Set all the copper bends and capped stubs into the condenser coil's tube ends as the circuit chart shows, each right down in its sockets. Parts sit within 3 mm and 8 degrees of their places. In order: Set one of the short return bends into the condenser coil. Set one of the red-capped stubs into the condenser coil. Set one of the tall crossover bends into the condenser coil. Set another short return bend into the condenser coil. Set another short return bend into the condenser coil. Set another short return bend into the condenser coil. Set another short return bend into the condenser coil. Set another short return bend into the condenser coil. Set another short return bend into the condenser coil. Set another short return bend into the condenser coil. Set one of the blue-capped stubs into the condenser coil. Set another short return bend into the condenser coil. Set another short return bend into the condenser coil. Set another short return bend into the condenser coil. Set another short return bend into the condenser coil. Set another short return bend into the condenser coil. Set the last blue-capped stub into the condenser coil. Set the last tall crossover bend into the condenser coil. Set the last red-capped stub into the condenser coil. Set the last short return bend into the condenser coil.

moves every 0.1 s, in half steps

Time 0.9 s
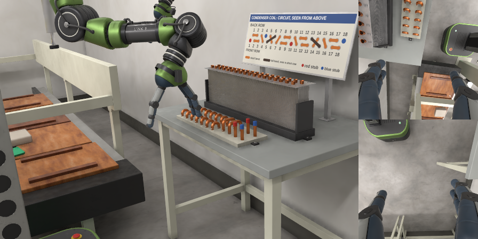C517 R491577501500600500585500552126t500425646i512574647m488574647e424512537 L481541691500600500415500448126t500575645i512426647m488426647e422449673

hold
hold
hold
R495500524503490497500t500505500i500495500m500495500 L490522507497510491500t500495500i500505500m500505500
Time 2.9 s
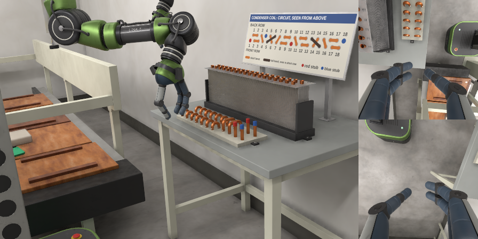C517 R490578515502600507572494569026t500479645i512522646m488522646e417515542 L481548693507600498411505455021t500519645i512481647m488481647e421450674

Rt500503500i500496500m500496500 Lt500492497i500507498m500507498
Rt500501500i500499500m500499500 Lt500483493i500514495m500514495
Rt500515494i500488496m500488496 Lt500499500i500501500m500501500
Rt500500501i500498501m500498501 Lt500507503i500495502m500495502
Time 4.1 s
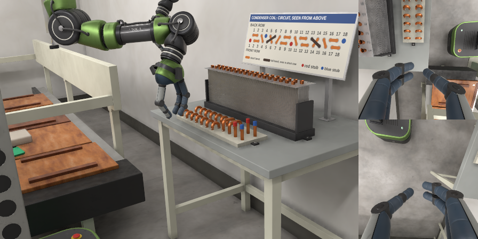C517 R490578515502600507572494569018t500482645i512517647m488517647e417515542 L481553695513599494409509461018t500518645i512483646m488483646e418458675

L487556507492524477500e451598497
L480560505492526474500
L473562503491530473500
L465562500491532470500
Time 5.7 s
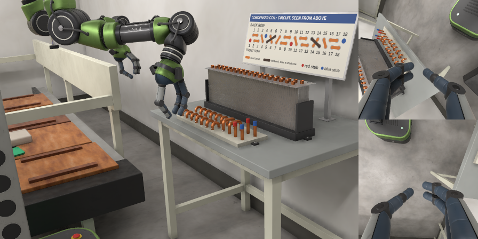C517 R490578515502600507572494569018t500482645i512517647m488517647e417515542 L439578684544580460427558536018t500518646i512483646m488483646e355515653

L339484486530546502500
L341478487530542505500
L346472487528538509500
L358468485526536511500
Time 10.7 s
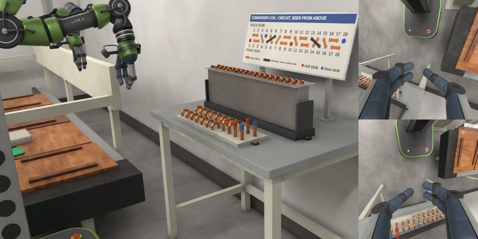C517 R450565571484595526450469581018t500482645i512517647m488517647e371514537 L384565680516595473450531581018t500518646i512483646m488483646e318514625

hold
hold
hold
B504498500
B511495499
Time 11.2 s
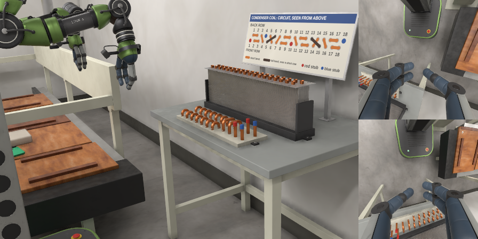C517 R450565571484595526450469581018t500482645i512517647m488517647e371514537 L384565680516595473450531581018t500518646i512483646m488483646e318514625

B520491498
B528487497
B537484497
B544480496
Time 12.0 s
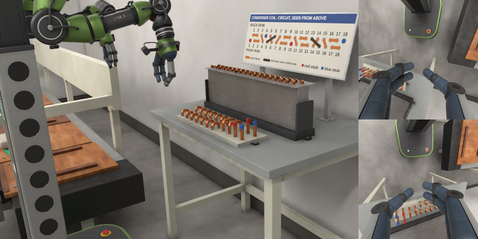C517 R486565573485595527452469582018t500482645i512517647m488517647e406514541 L422565683516595473452531582018t500518646i512483646m488483646e355514630

B565470494
B567470494
B567470494
B566470494
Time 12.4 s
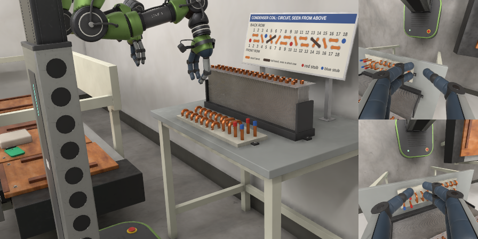C517 R515566574485595527453469583018t500482645i512517647m488517647e435514544 L453565686515595473453531583018t500518646i512483646m488483646e385514634

B564471494
B561473495
B557475495
B551476495
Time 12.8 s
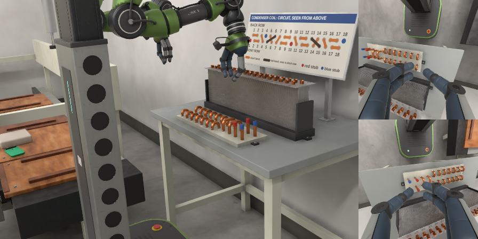C517 R540566575486595527455469584018t500482645i512517647m488517647e461514546 L480565687515595473455531584018t500518646i512483646m488483646e413514636

B545479496
R496498498 B539483497
B531486497
B523489498
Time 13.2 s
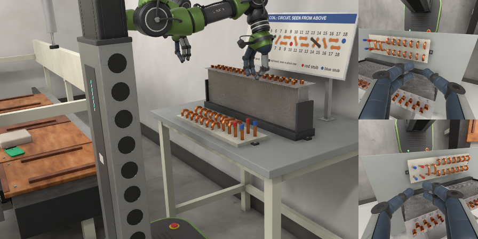C517 R561566575486595527456469584018t500482645i512517647m488517647e479514547 L502565688514595473456531584018t500518646i512483646m488483646e432514638

B514493499
B507498499
hold
hold
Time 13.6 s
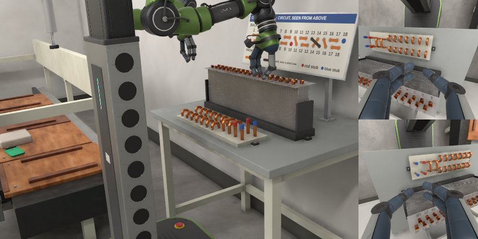C517 R565566575486595528456469584018t500482645i512517647m488517647e483514547 L506565688514595473456531584018t500518646i512483646m488483646e436514638

hold
hold
hold
hold
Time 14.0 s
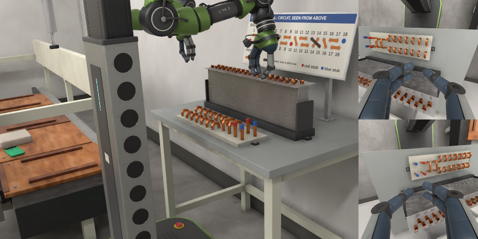C517 R564565575486595527456469584018t500482645i512517647m488517647e483514547 L505565689515595472456531584018t500518646i512483646m488483646e436514639

hold
hold
hold
L506488495
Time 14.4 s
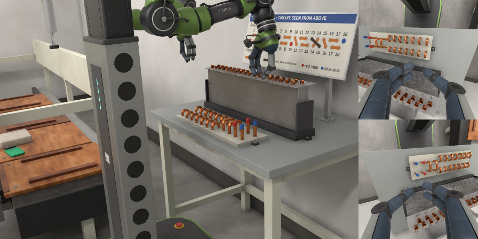C517 R565566575486595527456469584018t500482645i512517647m488517647e483514547 L506565689514595472456531584018t500518646i512483646m488483646e436514639

L516484491
L529512484503500500500
L533552480506500503500
L530596483507500504500
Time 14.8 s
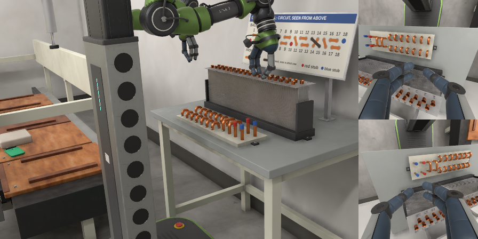C517 R565566575486595527456469584018t500482645i512517647m488517647e483514547 L509566687514595474456530585018t500518646i512483646m488483646e437515641

L523624487510498505500
L515638489510498505500
L509644492511498506500
L507642493511498506500
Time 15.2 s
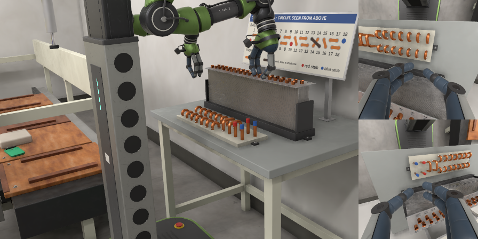C517 R565565575486595527456469584018t500482645i512517647m488517647e483514547 L512586685511597478454524585018t500518646i512483646m488483646e438515644

L504640496513500505500
L502626496
L500610497507500502500
L499586496
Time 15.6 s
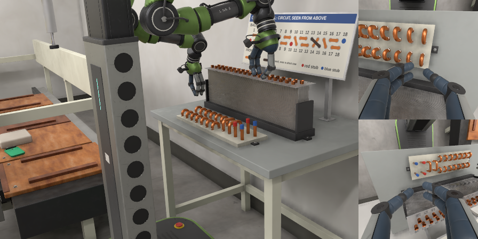C517 R565566575486595527456469584018t500482645i512517647m488517647e483514547 L513605685509598483454519587018t500518646i512483646m488483646e443516648

L500562497
L499538499503500500500
hold
hold
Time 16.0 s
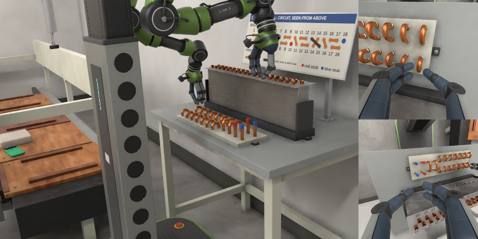C517 R565566575486595527456469584018t500482645i512517647m488517647e483514547 L513615684508598485453518587018t500518646i512483646m488483646e446517649

hold
hold
L499510499
L500520497
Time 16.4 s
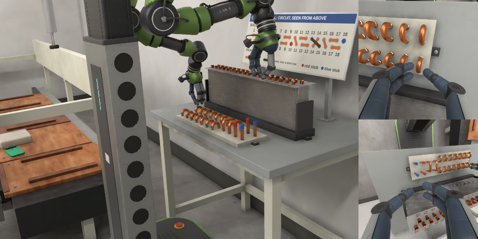C517 R565566575486595527456469584018t500482645i512517647m488517647e483514547 L513616684508598485453517587018t500518646i512483646m488483646e446517649

L502526496
L502526496
L500522497
L501518499
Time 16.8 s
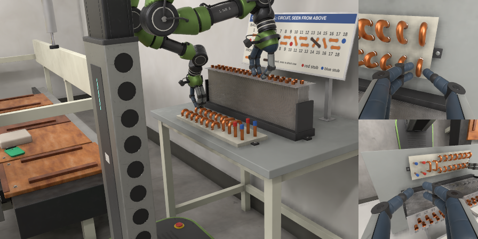C517 R565566575486595527456469584018t500482645i512517647m488517647e483514547 L514620684508599485453517587018t500518646i512483646m488483646e448517650

hold
hold
hold
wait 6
L499498499499498501500t500495500i500504500m500504500
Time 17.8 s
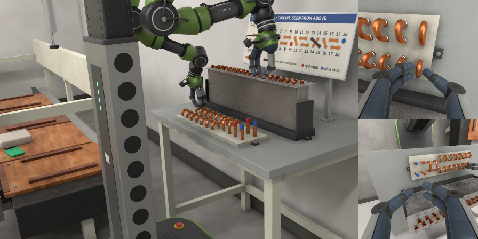C517 R565566575486595527456469584018t500482645i512517647m488517647e483514547 L514621684508599485453517587018t500518646i512483646m488483646e449517650

hold
Lt500495500i500504500m500504500
Lt500495500i500504500m500504500
Lt500499500i500504500m500505500
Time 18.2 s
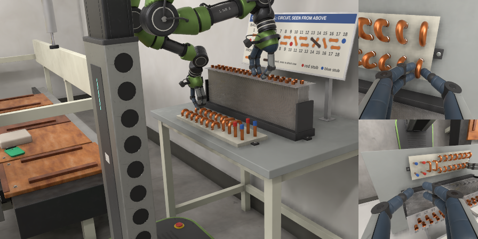C517 R565566575486595527456469584018t500482645i512517647m488517647e483514547 L514621684508598484453517586009t500513646i512487647m488487647e450517651

Lt500498499i500501500m500501500
Lt500494497i500503498m500503498
L499498501t500489495i500505497m500505497
L499480501i500507497m500507497
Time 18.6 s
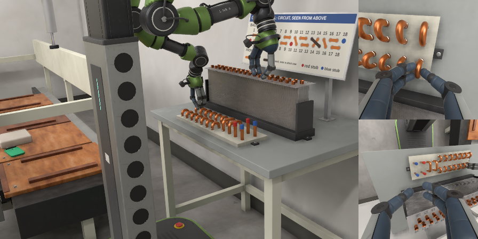C517 R565566575486595527456469584018t500482645i512517647m488517647e483514547 L514621684508598484453518586007t500511645i512487646m488487646e450517651

L500458500
L502424496499502499500t500492497
L506394492499504499500
L516370485499510499500m500508497
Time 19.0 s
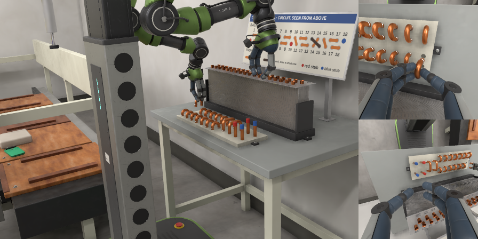C517 R565566575486595527456469584018t500482645i512517647m488517647e483514547 L514609683508598484454518587007t500511645i512487646m488487646e445517649

L526358475499514499500
L541356465499518499500
L552360457497520500500
L567370446497522500500
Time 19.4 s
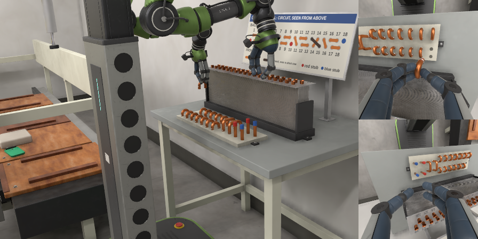C517 R565565575486595527456469584018t500482645i512517647m488517647e483514547 L521588678507598483462518591007t500511645i512487646m488487646e441516649

L577378439497522500500
L587390430496522498500
L595402423496522498500
L602414416496522498500
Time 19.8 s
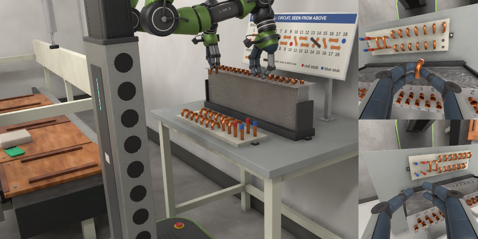C517 R565566575486595527456469584018t500482645i512517647m488517647e483514547 L534571668506598481473520594007t500511645i512487646m488487646e448517652

L606424412496522498500
L611436408496520501500
L615446406496520501500
L618458404497520500500
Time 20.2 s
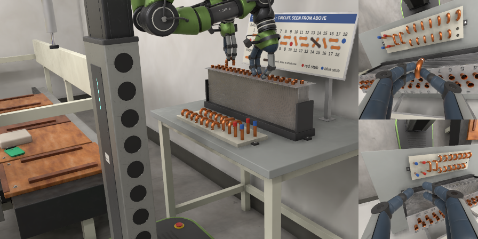C517 R565566575486595527456469584018t500482645i512517647m488517647e483514547 L549562655504598479482521596007t500511645i512487646m488487646e465517653

L618466404496522498500
L620478402496522498500
L620488402496520498500
L618504404496520498500
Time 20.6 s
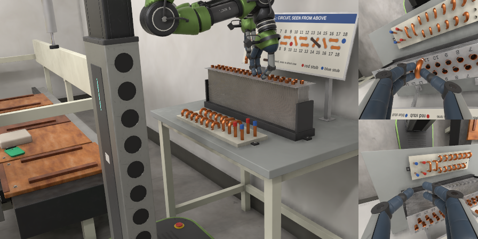C517 R565566575486595527456469584018t500482645i512517647m488517647e483514547 L570558638501597477494523597007t500511645i512487646m488487646e484513649

L615518406497518497500
L599534419499514499500
L580546434499510499500
L552550457
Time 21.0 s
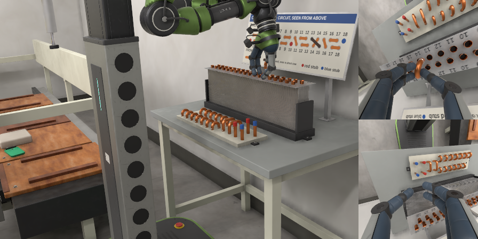C517 R565566575486595527456469584018t500482645i512517647m488517647e483514547 L585564625499597477502523597007t500511645i512487646m488487646e500506643

L526548475
L510532490
hold
L499506501
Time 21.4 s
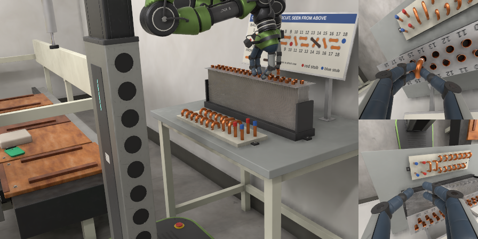C517 R565566575486595527456469584018t500482645i512517647m488517647e483514547 L588569623499597476502524597007t500511645i512487646m488487646e504503641

hold
hold
hold
hold
hold
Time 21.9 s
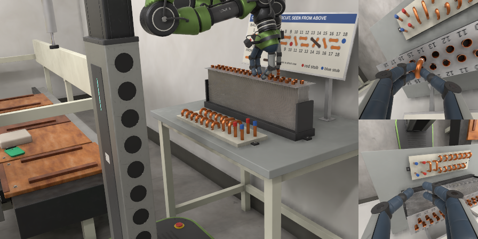C517 R565566575486595527456469584018t500482645i512517647m488517647e483514547 L588569623499597476502524597007t500511645i512487646m488487646e504504641

Lt500493498i500508497
L496496501
hold
hold
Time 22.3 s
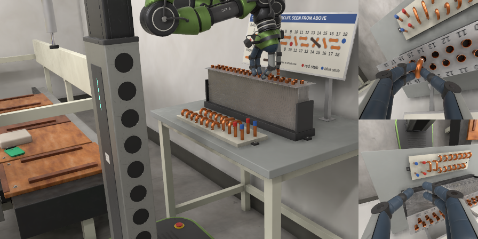C517 R565566575486595527456469584018t500482645i512517647m488517647e483514547 L588569623499597476502524597007t500512645i512488646m488487646e504504641

hold
L494500505494502497500
L494504508489504497500
L494508508
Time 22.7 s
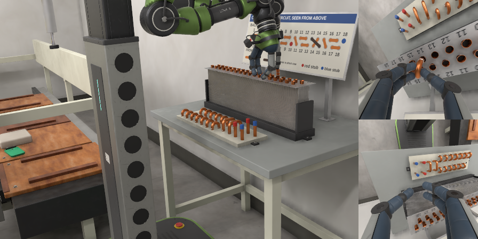C517 R565566575486595527456469584018t500482645i512517647m488517647e483514547 L587569624500596473504527596007t500512645i512488646m488488646e503504642

L497510506
L497512503
L497514500
L497514500
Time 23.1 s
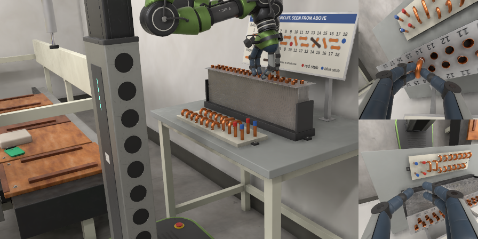C517 R565566575486595527456469584018t500482645i512517647m488517647e483514547 L587571624500596472504528596007t500512645i512488646m488488646e503505642

L497512500
hold
hold
hold
L497500503t500494498i500505498m500506498
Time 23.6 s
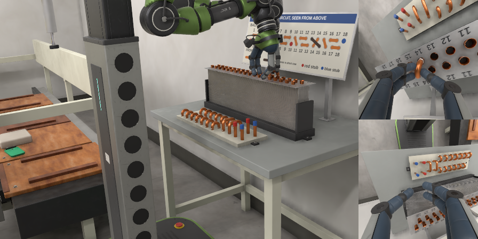C517 R565566575486595527456469584018t500482645i512517647m488517647e483514547 L587572624500596472504528596007t500512645i512488646m488488646e503505642

L497500506t500498499i500502499m500502499
Lt500501500i500499500m500499500
L497496506t500502500i500498500m500498500
R499494501 L497482506t500504500i500497500m500497500
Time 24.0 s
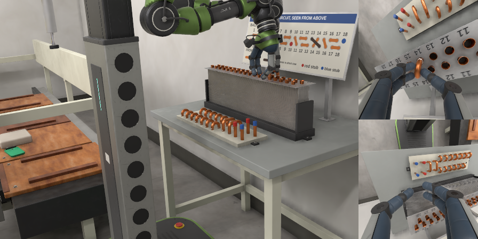C517 R565566575486595527456469584018t500482645i512517647m488517647e483514547 L587573625500596472504528596010t500513645i512486646m488486646e503505643

R499486501 L496460504500502500500m500497500
R499478499 L485432492500506500500t500504500m500498500
R500470497 L470416479503510500500
R503462494 L442440453504518499500
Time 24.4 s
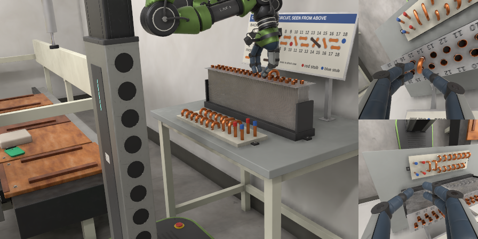C517 R565563575486595527456469584018t500482645i512517647m488517647e483514547 L586565624499596472507528596017t500517645i512484646m488483646e501506643

R507454490 L419484433506526500500
R518452481 L409536423506532500500
R526452473 L409572423507534502500
R537464463 L419598431508534500500
